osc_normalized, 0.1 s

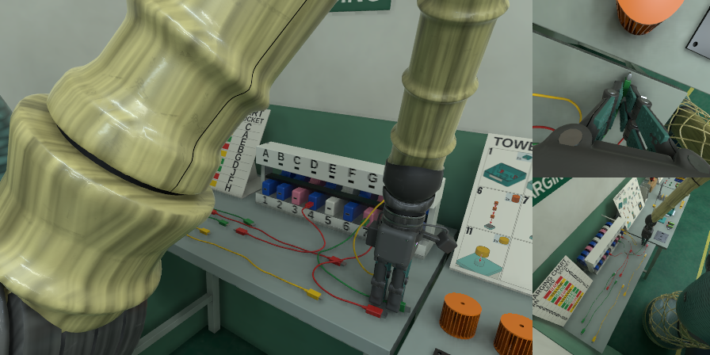R 529 -426 20, 0 3 -100, -100 10 0, 8. Base. Camera -48 -472 435, 84 42 -34, 46 -89 2

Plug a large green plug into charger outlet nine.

[-0.003, -0.002, 0.028, 0.000, 0.000, -0.014, 0.90, 0.000, 0.000, 0.000]
